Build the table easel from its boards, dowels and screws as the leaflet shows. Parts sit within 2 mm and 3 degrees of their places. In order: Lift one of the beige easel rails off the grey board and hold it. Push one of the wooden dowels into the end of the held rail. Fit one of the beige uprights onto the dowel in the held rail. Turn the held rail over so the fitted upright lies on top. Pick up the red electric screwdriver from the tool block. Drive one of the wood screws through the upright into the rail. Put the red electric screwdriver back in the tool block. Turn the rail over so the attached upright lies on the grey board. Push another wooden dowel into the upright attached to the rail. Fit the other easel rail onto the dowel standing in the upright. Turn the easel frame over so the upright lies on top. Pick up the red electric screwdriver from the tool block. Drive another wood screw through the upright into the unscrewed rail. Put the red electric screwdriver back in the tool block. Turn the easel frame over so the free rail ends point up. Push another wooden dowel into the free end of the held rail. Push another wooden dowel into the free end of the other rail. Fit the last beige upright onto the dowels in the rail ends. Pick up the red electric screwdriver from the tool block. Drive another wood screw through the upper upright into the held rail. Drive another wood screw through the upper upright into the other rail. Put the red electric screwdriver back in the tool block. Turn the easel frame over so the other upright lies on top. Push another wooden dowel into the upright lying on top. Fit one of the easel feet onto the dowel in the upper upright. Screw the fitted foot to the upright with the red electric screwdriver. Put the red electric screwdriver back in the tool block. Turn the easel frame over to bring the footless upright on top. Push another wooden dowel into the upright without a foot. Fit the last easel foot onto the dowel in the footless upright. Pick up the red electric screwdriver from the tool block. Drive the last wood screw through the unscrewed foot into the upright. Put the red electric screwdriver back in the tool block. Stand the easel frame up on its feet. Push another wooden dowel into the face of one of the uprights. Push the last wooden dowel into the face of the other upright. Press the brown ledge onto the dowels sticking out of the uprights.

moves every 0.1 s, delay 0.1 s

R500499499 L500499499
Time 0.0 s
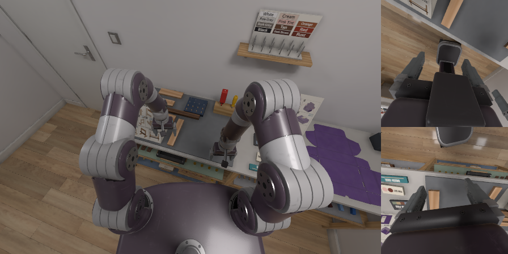C556 R538680325500600501400500500094e541556304 L465676357500600499600500500094e459560318 E501555

R494504503
R485511510
R475519517500499500500
R467525523
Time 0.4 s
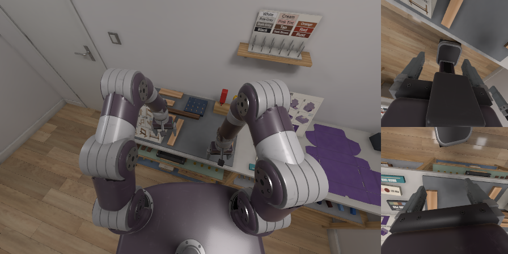C556 R532685330500600500400500500094e536561309 L465676357500600499600500500094e459560318 E501555

R464527525500498500500
R462528526
R462527527
R463527526501499501500
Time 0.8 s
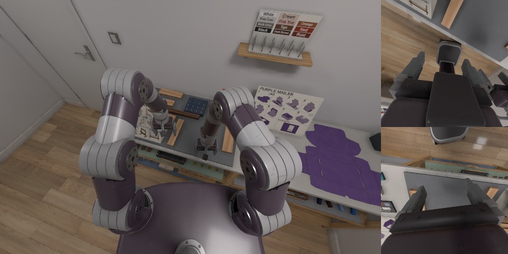C556 R516698341501600500400501498094e524575317 L465676357500600499600500500094e460560318 E501555

R467524522501498501500
R474519518
R483512512
R492506506
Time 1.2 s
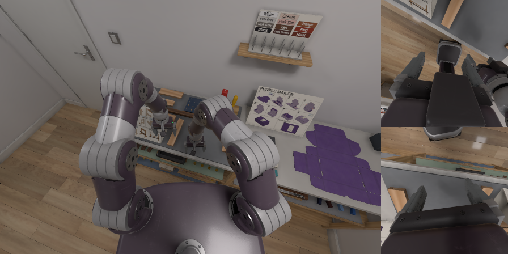C556 R504707349501600500400501496094e517587321 L465676356500600499600500500094e460560317 E501555

R497502502
hold
hold
hold
hold
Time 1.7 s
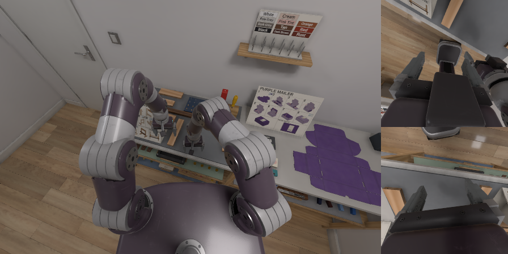C556 R503707350500600500400500496094e517587322 L465676357500600499600500500094e460560318 E501555

hold
R501498498
hold
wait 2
B503497496
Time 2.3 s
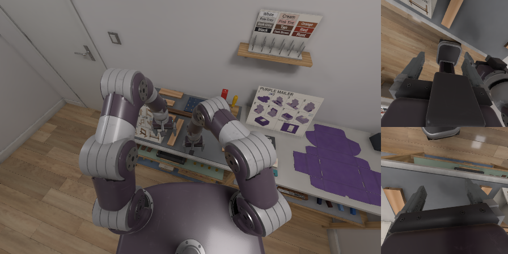C556 R503707350500600500400500496094e517587322 L465676357500600499600500500094e460560318 E501555

B512490486
B524481473
B533473461
R505502504 B540467453
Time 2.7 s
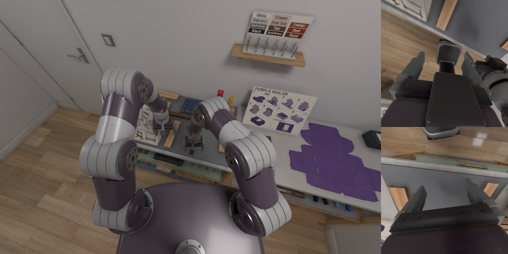C556 R505706351501600501400501496094e523587326 L466676358501600500600499500094e466560324 E501555

B543464449
B544463447
B540466452
B534471459
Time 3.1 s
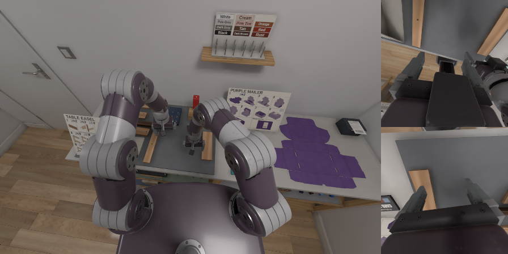C556 R503707349500600500400500496094e519587322 L465676356500600499600500500094e462560319 E501555

B525479470
B515488482
hold
hold
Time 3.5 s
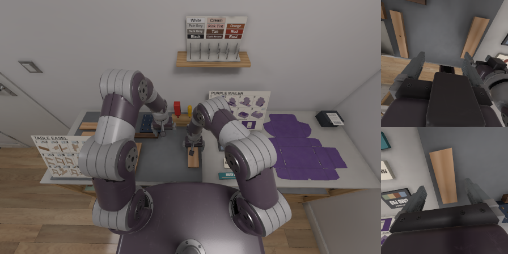C556 R502707348499600500400499496094e514587319 L464676355500600499600500500094e457559315 E501555

hold
hold
hold
hold
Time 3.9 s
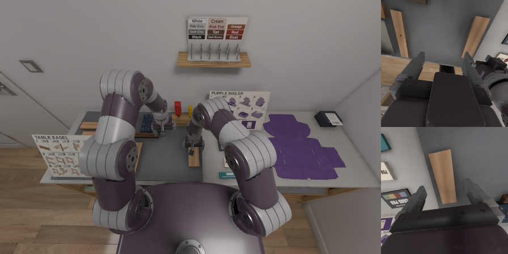C556 R504707350500600500400500496094e518587322 L465676357501600499600499500094e461560319 E501555

hold
hold
hold
hold
